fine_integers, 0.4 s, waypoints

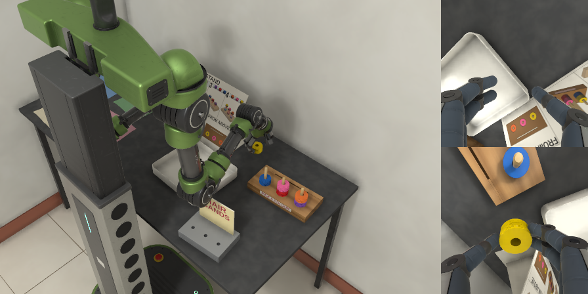R 531 -134 934, 6 17 -98, -95 31 0, 38, tips 0 -28 145, 12 27 147, -12 28 147. L 359 201 945, 0 0 -100, 71 71 0, 50, tips 0 34 145, 12 -33 146, -12 -33 146. Base. Camera -538 -984 2214, 52 51 -69, 70 -71 0
53055,-13405,93423,-17527,24256,1542,3797,0,-2773,14472,1152,2688,14655,-1151,2781,14656,35948,20132,94504,-11978,-29027,62,4997,0,3395,14501,1152,-3311,14637,-1152,-3312,14637,0,0,0

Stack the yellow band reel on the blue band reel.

49000,-21811,94776,-16697,24876,1474,2321,0,-1835,14250,1152,1930,14506,-1152,1967,14490,35945,20117,94510,-11981,-29032,48,5036,0,3437,14476,1151,-3276,14632,-1151,-3277,14632,21,-3,0
